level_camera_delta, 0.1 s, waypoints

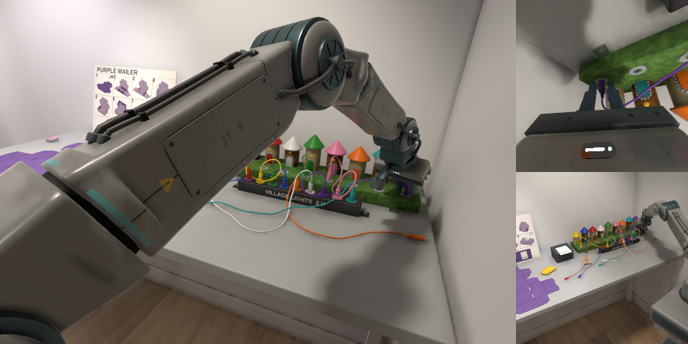R 397 320 689, 48 77 42, -67 1 74, 22. Base. Camera 1228, 1 38 92, 100 -3 0

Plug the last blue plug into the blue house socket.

R495494497501500501500 B500500500
